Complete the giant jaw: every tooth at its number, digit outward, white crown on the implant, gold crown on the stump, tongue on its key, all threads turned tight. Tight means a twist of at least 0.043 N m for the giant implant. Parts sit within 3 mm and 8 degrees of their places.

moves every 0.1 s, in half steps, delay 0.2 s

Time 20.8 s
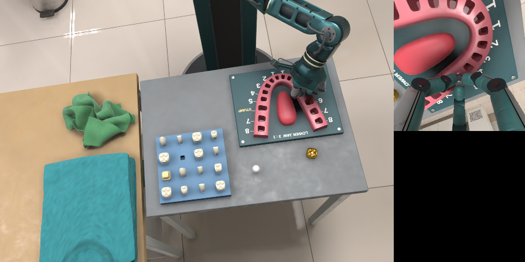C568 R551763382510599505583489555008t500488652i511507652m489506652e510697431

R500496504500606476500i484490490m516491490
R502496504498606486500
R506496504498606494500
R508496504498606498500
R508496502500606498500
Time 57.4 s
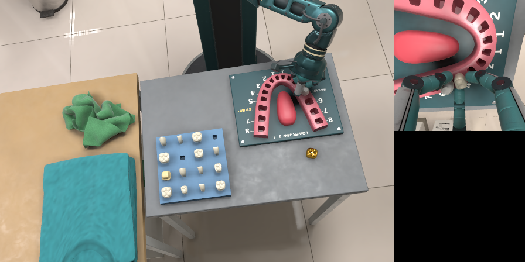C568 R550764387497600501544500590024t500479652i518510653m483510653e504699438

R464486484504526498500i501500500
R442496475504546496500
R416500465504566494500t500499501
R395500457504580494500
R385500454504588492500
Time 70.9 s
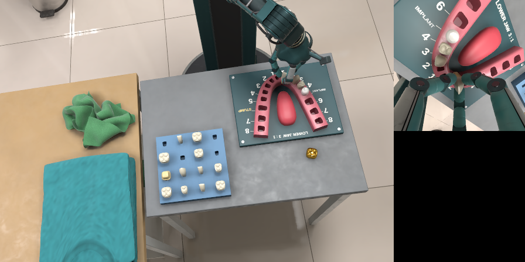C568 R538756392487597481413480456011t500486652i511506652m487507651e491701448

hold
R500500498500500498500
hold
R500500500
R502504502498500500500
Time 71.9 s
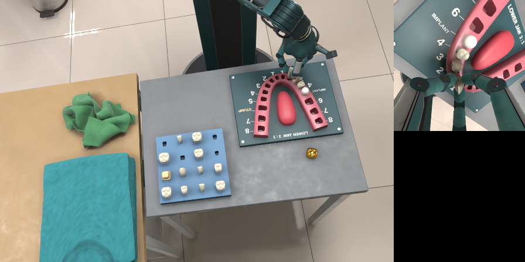C568 R542759396488597480412481457011t500486652i511506652m487507651e489700449

R500520500t500502499i497498499m502498499
R500512500t500499500i501500500m499500500
Rt500499500i501501500m499501500
Rt500498500i502501500m499501500
Rt500497500i502501500m498501500
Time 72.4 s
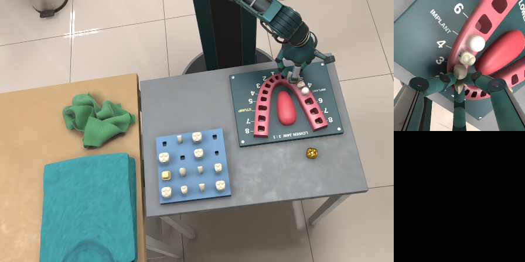C568 R542765396488597480412481457013t500485652i512507652m486508652e489700449

Rt500496500
Rt500496501i502501500
R500498500m500500499
R500486500t500496502m501499500
R500472498m501499500
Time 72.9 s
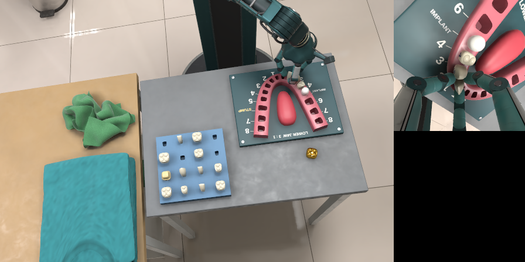C568 R542765396488597480412481457017t500484651i514508652m484509652e489700449

R498460498t500499500i501501500m500500501
R494456494500504500500i502501500
R482470480502512500500m499501501
R466488462504522498500t500501500
R447498443504536496500
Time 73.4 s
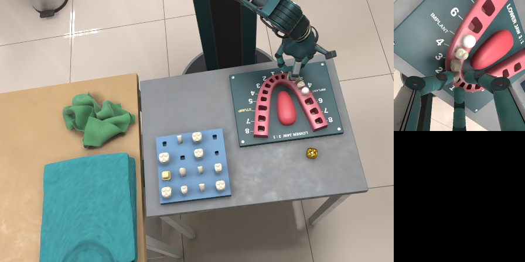C568 R541757395489597480411481458021t500480652i516509652m484509652e489700449

R431500425504546496500
R419502415506552496500
R415500411506554496500
R413500409504554494500
R415500409502554494500
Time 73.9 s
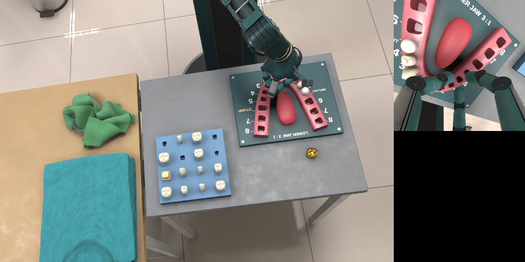C568 R526756379487599489401486491022t500481652i517510652m484509653e492701445

R415500409502556494500
R413500411500554494500
R413500411500554494500
R415498411500556494500
R415498409498556494500
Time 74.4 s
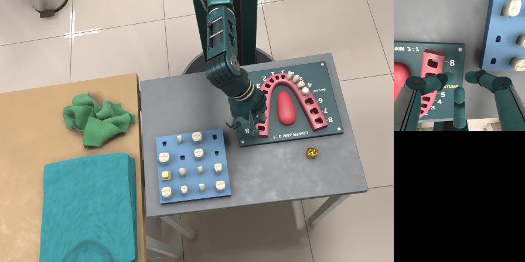C568 R502756354491600499409492541022t500481652i517510652m484509653e492699428

R415500411496554494500
R423506421496548494500
R435510433496540496500
R455518455498528498500
R476522472498518498500
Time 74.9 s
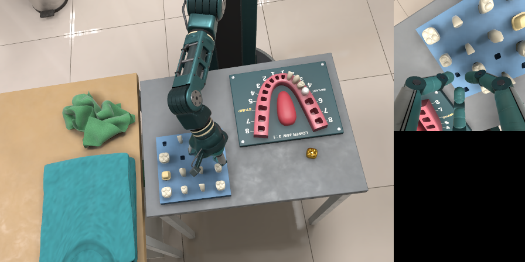C568 R479756331498600501440498580022t500481652i517510652m484509653e484691408

R492514488
R498504496
hold
hold
R502506500
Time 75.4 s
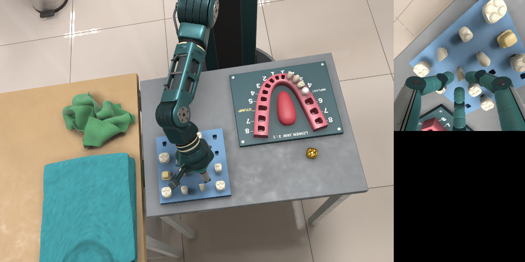C568 R473760323501600501453500588022t500481652i517510652m484509653e480687401

R502514500
R502524500498500502500
R502530500t500502500i498499500m503498500
R502526500t500504500i496498500m505497500
R500516500t500504500
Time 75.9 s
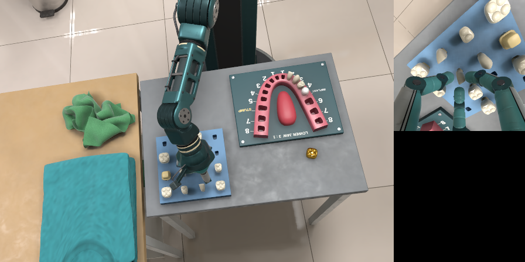C568 R473763324500600500453500588022t500481652i517510652m484509653e480686400

R500508500t500504500i496498500m505497499
Rt500504500i496498500m505497499
Rt500501500i499499499m502499499
R500498500t500503498i494497497m506496497
R500486500t500507496i490494494m510494494
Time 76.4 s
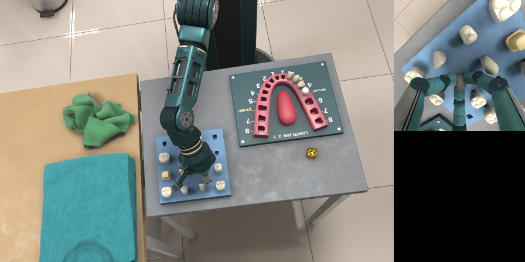C568 R473767323499600499453500588012t500486653i514508653m488507653e480685399

R500468502500498500500t500508496i489494494m512493493
R502452504500490500500
R506448508502478500500m511494494
R514466514502458500500
R522488518502438500500
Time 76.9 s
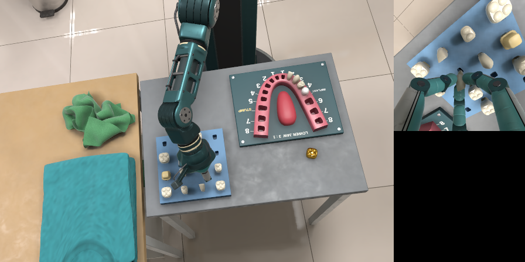C568 R473761324499600499450500587010t500487652i513507652m489506652e481687402

R526498522502422500500
R530500526500410500500
R534500526500406500500
R534500524502404500500
R534500522502402500500
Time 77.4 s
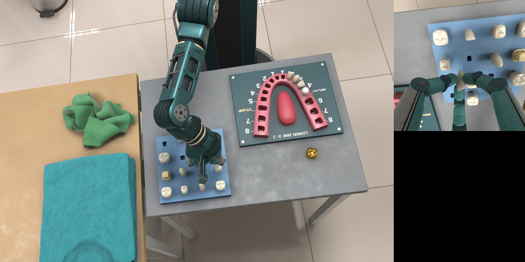C568 R479756329499600499409499541010t500487652i513507652m489506652e480686400

R534500518500400502500
R534500514498400502500
R532500512498400500500
R530498510498400498500
R530498508496400498500
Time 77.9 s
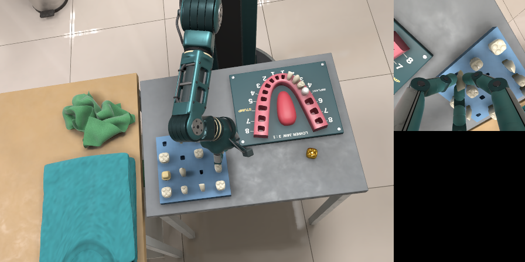C568 R489757335499600497413497451010t500487652i513507652m489506652e484680391

R530500508496398496500
R530500508498398496500
R530498510500400494500
R530498512504402494500
R530500518506402496500
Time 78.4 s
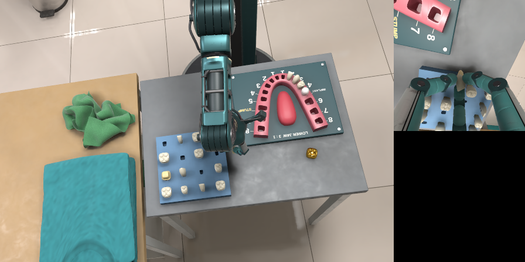C568 R497757337506600495491496401010t500487652i513507652m489506652e492673384

R532500522506404498500
R536500530506408500500
R539500537506410502500
R539502551504414504500
R537500562500418504500
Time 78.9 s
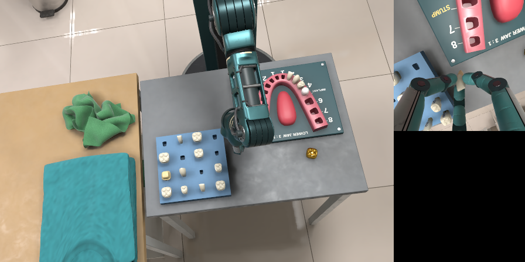C568 R506756343509599507573499432010t500487652i513507652m489506652e503676388

R537500570496420502500
R537500574494422502500
R535502574492424500500
R533502574494424498500
R533502570496426496500
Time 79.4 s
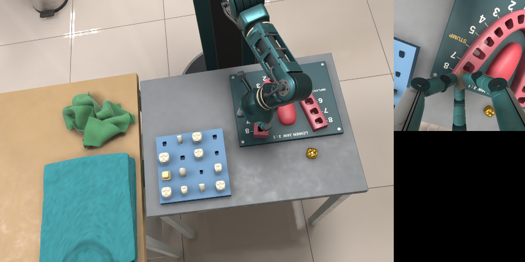C568 R516756359497600509600502504010t500487652i513507652m489506652e507693414

R533500566496426494500
R531500562496426494500
R531502560498426496500
R531502556500424496500
R531500550500424496500
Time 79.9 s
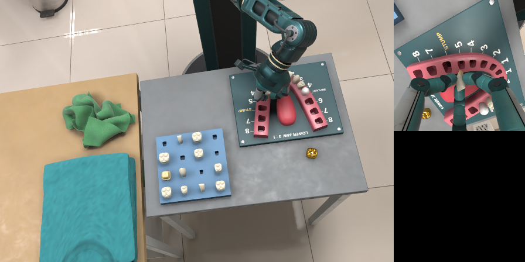C568 R524756378496600501572502569010t500487652i513507652m489506652e497700440

R531500548500422496500
R531500544502422496500
R529502538502430496500
R524502530502442498500
R516502520502460498500
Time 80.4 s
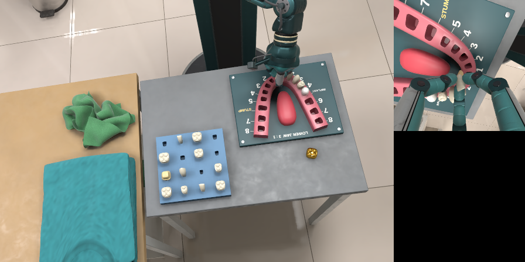C568 R533756392498600499506501600010t500487652i513507652m489506652e485700452

R508504512500478498500
R504504504500490498500
hold
R500500500
hold
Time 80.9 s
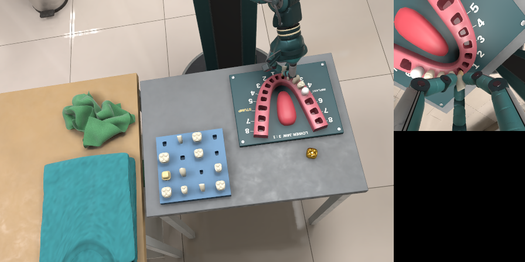C568 R537757397499600499473501596010t500487652i513507652m489506652e481699455

R500502500
R500506500498498496500
R498510502494496492500
R498518504m510495494
R500526502
R500528500
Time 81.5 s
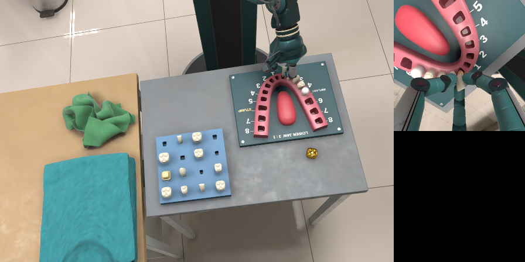C568 R537758397503600498471503596010t500487652i513507652m489506652e479699457

R500528498t500505497i492495496m508496496
R500520500t500502499i497498499m503499499
R500512500t500499500i501500500m499500500
Rt500498500i501501500
R498504500t500498500i502501499m499501499
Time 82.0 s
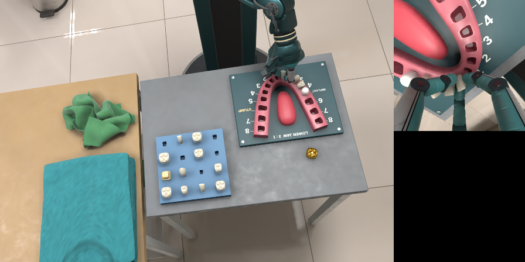C568 R537765397503600497471504596011t500487652i513507652m489506652e479699457

Rt500497500i502501499m498501499
Rt500497500i502501500m498501500
R500498500i501500500
R500482500i500500501
R500466500i501500500m497501500
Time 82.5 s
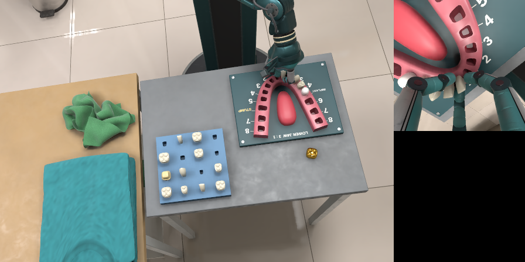C568 R537766397503600497471504596016t500483652i515509651m486508652e479699457

R498460498t500499501i501501501
R492464494500506500500m498501500
R474478484502518500500
R450494471504532498500
R423500453506550498500
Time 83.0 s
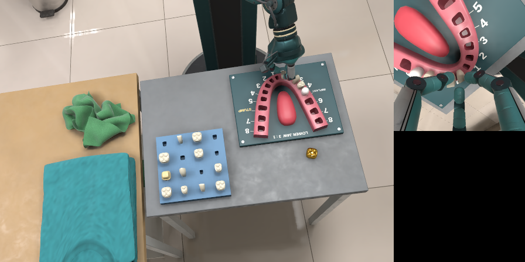C568 R536758396504600497473504596021t500481652i516509652m484509652e478699457

R403500441508564498500
R393500433508570498500t500499500
R389500431508572496500
R387500431506572496500
R387502431506574496500
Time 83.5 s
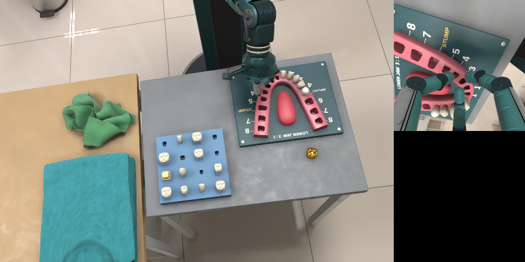C568 R515757383506600501521498598021t500481653i516509653m484509652e485699459

R385500432506574496500
R385500432504572494500
R387500431502574494500
R389500431502572494500
R397500437500566494500
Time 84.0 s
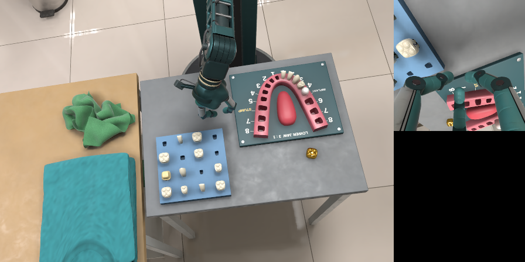C568 R484757365515599500578488561022t500480653i516509653m484509652e492700441

R409500445500558496500
R436508463500542498500
R462516477498526500500
R484512490
hold
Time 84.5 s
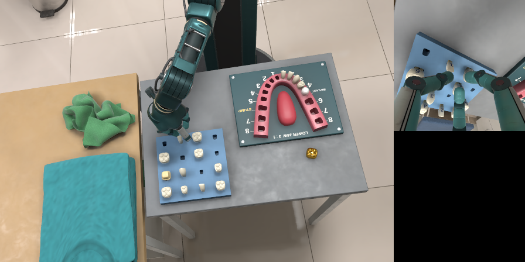C568 R459758349519598492598482510022t500480653i516509653m484509652e484696419

R502500500500500500500
hold
hold
R498506500
R498514502
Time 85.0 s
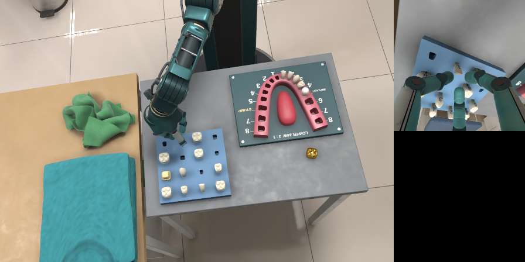C568 R457760348519598490598482505022t500480653i516509653m484509652e483695418

R498524502502502502500
R500532500t500503500i497499500m502499500
R500528498500500500500t500505500i496497500m504498500
R500518498t500505500i495497500
R500508500t500505500i495497500m504498500
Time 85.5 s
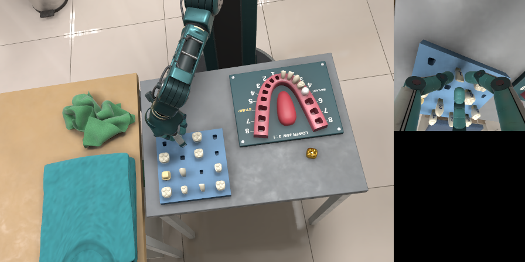C568 R457765348518598491598482504021t500481653i516509653m484509652e483695417

Rt500505500i495497500m504498500
Rt500502499i497498498m502499499
R500498500t500504497i493496495m506497496
R500486500t500508495i489494493m510494494
R500470500i489494493m510494494
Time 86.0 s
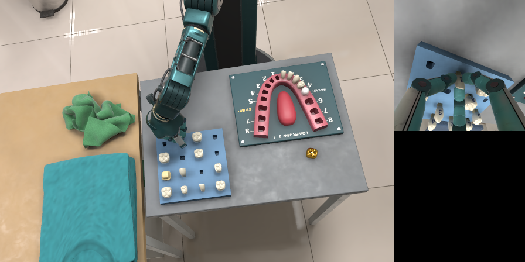C568 R457767348518598490598482504012t500486653i512507654m487507653e483695416

R506452504i489494494
R514444510500498500500
R534460522500496500500
R556482535500496500500
R579496549502494500500
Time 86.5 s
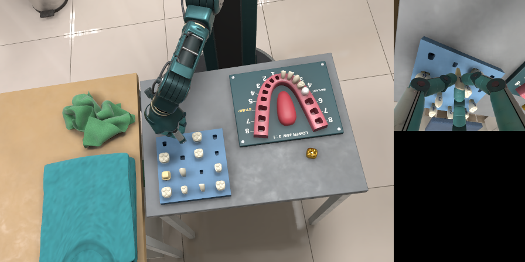C568 R458757349518598490598483505010t500487652i511506652m488507652e484696419

R593500559502492498500
R601502563500492498500
R603502565500492498500
R603500567500490498500
R603500565500490498500
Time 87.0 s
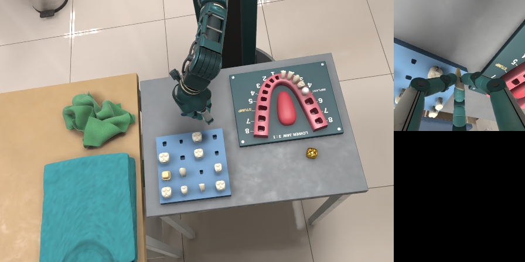C568 R480755363518598491598483510010t500487652i511506652m488507652e491700435

R603502565502492498500
R603502565502492498500
R603500565500492498500
R603500563500492498500
R591502557502492498500
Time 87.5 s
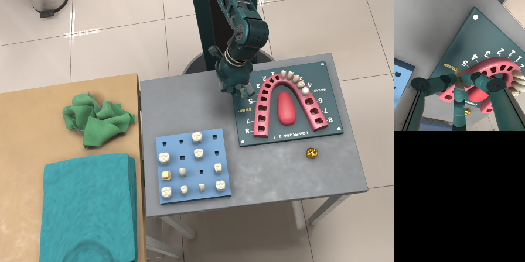C568 R508755381518598493597483518010t500487652i511506652m488507652e491700450

R577502547502492498500
R556508533
R534512520502498498500
R516508508
hold
